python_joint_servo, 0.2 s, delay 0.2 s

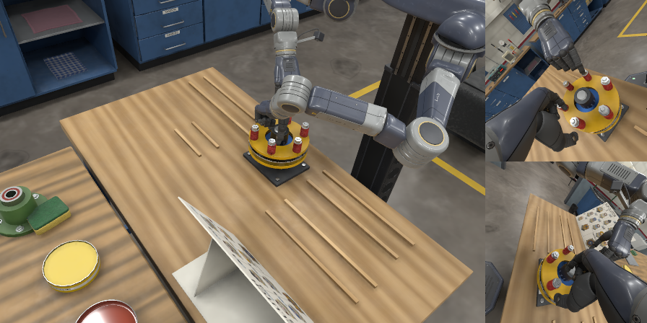R joints 51 99 -93 120 94 -46 5, 376 -59 186, -1 0 -100, 42 91 0, 31, tips 15 15 125, 15 78 125, 6 44 74, -10 40 66, -21 39 59. L joints 25 79 -72 70 106 -85 -61, 501 36 186, 0 0 -100, 27 96 0, 31, tips 15 -15 124, 16 -79 125, 6 -44 74, -10 -40 66, -21 -39 60. Torso joints 623. Base. Camera 1051 695 896, -40 -59 -70, -85 53 4
right.servo_j([0.890, 1.729, -1.615, 2.103, 1.634, -0.810, 0.093])
right.gripper.move(0.031)
right.move_thumb(0.015, 0.015, 0.125)
right.move_index(0.015, 0.078, 0.125)
right.move_middle(0.006, 0.044, 0.074)
right.move_ring(-0.010, 0.040, 0.066)
right.move_little(-0.021, 0.039, 0.059)
left.servo_j([0.434, 1.382, -1.254, 1.229, 1.852, -1.486, -1.071])
left.gripper.move(0.031)
left.move_thumb(0.015, -0.015, 0.124)
left.move_index(0.016, -0.079, 0.125)
left.move_middle(0.006, -0.044, 0.074)
left.move_ring(-0.010, -0.040, 0.066)
left.move_little(-0.021, -0.039, 0.060)
torso.move(0.623)
base.move(0.000, 0.000, 0.000)

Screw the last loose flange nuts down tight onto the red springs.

right.servo_j([1.152, 1.707, -1.369, 2.160, 1.874, -1.020, -0.120])
right.gripper.move(0.033)
right.move_thumb(0.016, 0.014, 0.125)
right.move_index(0.015, 0.079, 0.125)
left.servo_j([0.656, 1.437, -1.196, 1.441, 1.878, -1.497, -0.850])
left.gripper.move(0.032)
left.move_thumb(0.015, -0.014, 0.124)
torso.move(0.621)
